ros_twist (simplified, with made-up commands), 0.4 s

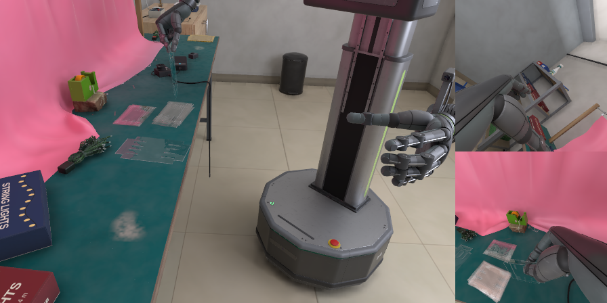R 466 -478 930, 29 47 -83, 63 -75 -20, 0, tips 18 46 149, 20 62 150, 8 53 77, -12 51 68, -26 49 62. L 638 341 990, 77 -64 2, -64 -76 -11, 114, tips 18 13 147, 25 -124 148, 5 -124 149, -15 -125 145, -33 -123 122. Camera 1132 518 1232, -59 -61 -52, -73 68 3

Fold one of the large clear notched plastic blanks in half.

right_twist: {linear: {x: 0.052, y: -0.034, z: -0.007}, angular: {x: 0.32, y: 0.35, z: 0.00}}
right_gripper: {position: 0.000}
right_thumb: {thumb_x: 0.000, thumb_y: 0.000, thumb_z: 0.000}
right_index: {index_x: 0.000, index_y: 0.000, index_z: 0.000}
right_middle: {middle_x: 0.000, middle_y: 0.000, middle_z: 0.000}
right_ring: {ring_x: 0.000, ring_y: 0.000, ring_z: 0.000}
right_little: {little_x: 0.000, little_y: 0.000, little_z: 0.000}
left_twist: {linear: {x: 0.000, y: 0.000, z: 0.000}, angular: {x: 0.00, y: 0.00, z: 0.00}}
left_gripper: {position: 0.114}
left_thumb: {thumb_x: 0.000, thumb_y: 0.000, thumb_z: 0.000}
left_index: {index_x: 0.000, index_y: 0.000, index_z: 0.000}
left_middle: {middle_x: 0.000, middle_y: 0.000, middle_z: 0.000}
left_ring: {ring_x: 0.000, ring_y: 0.000, ring_z: 0.000}
left_little: {little_x: 0.000, little_y: 0.000, little_z: 0.000}
